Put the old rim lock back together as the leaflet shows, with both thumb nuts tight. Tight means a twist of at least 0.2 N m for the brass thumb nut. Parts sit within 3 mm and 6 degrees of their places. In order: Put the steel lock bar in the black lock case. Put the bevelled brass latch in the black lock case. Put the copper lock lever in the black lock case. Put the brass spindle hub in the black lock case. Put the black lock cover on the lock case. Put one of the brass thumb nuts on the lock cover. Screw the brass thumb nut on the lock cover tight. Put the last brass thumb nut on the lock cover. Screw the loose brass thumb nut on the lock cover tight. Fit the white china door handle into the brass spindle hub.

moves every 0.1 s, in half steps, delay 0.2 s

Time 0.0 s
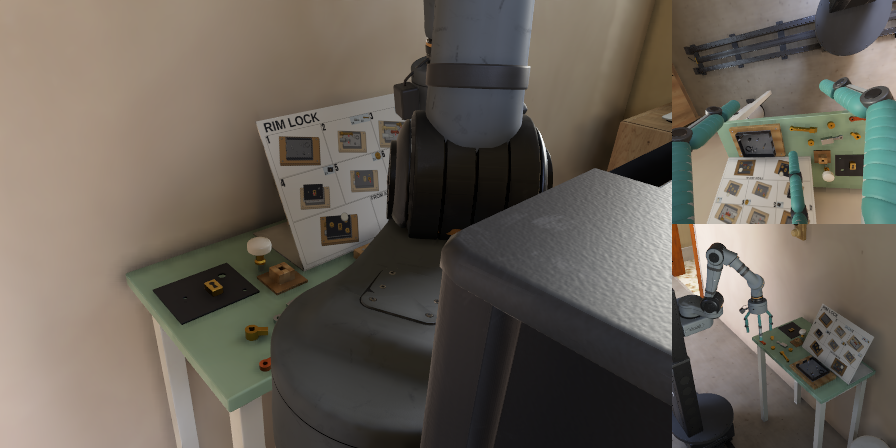C528 R544578406515599504469509405128e528470356

hold
B500496500
B500486500
B500473500
B500460499
B500450499
B499443499
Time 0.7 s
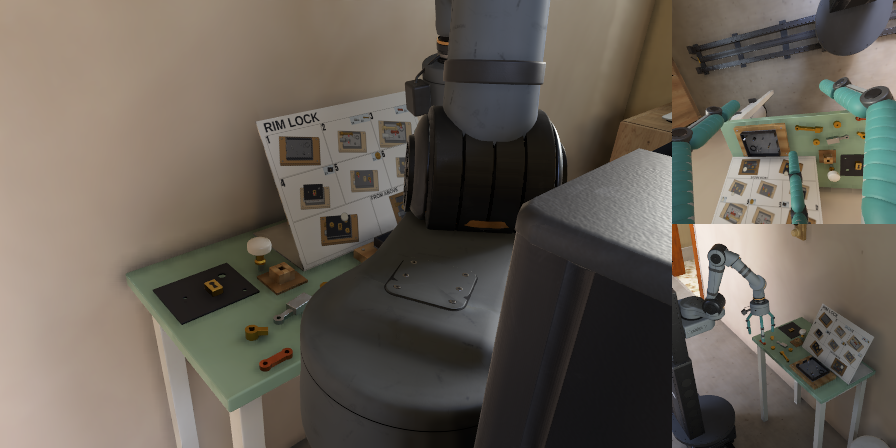C528 R550578411515599505470509405128e533470359

B499439499
B500439499
B500442499
B500448499
B500457499
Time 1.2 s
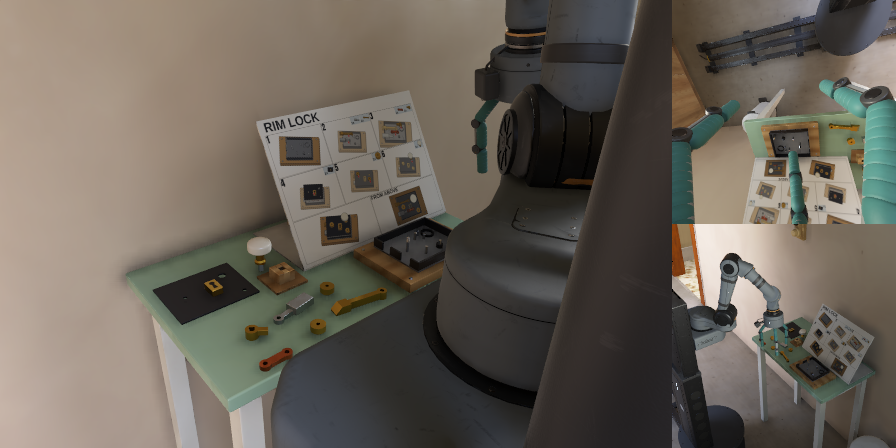C528 R576579431515599504469509405128e557470379

B500467500
B500480500
hold
hold
hold
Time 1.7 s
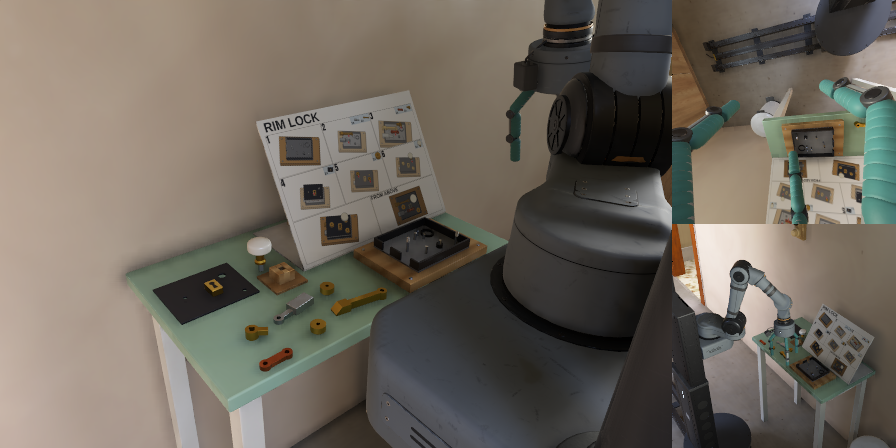C528 R591579443515599504469508405128e574470393

hold
hold
hold
hold
hold
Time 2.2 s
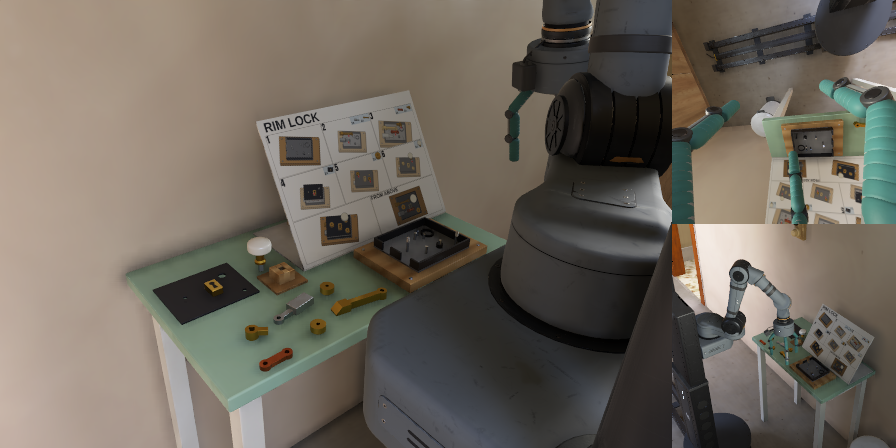C528 R591579443515599504469509405128e574470393

hold
hold
hold
hold
R500498500e499510492
Re499516488
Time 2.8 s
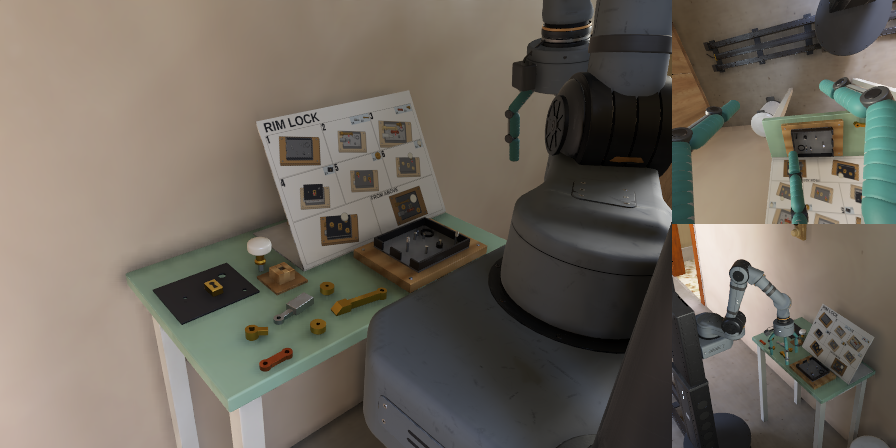C528 R591578443515599504469509405128e574470393

Re499520486
Re499522486
Re499526484
Re499528484
Re499532484
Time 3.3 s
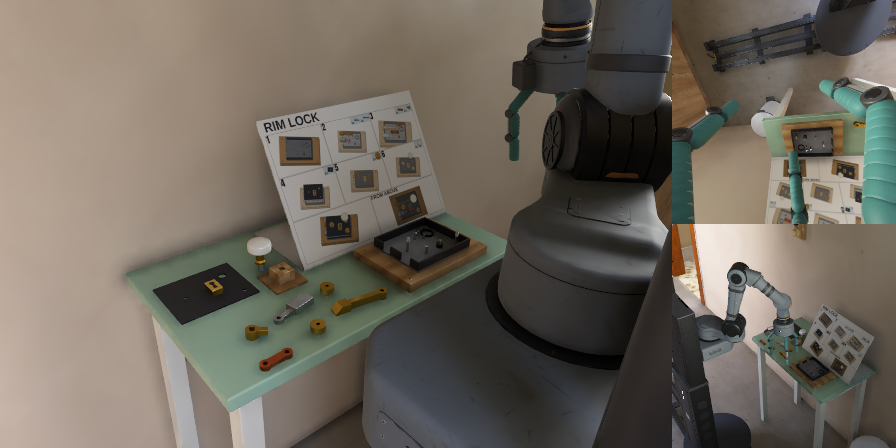C528 R590578443515599504469509405128e574474390

Re499536484
Re499538484
Re499538486
Re499538488
Re499538490
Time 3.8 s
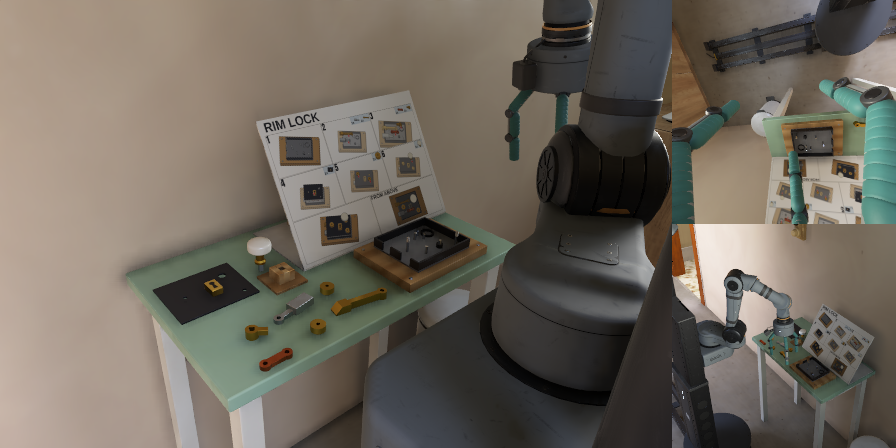C528 R591578443515599504469509405128e574483385

R500500498e499538490
Re499540492
Re498540494
Re500540496
Re500540498
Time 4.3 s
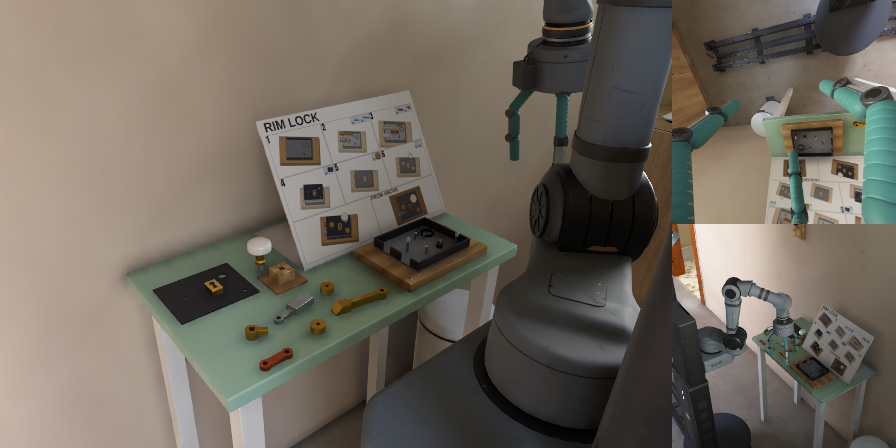C528 R591578443515599504469509405128e573494382

R500502500e500540500
Re500540500
Re500536502
Re500528502
Re500520502
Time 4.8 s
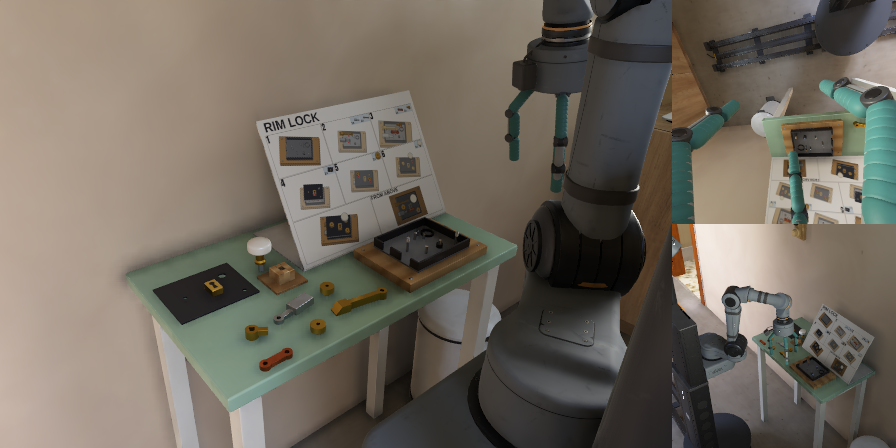C528 R590578443515599504469509405128e573505381

hold
Re500510502
R500502500
hold
hold
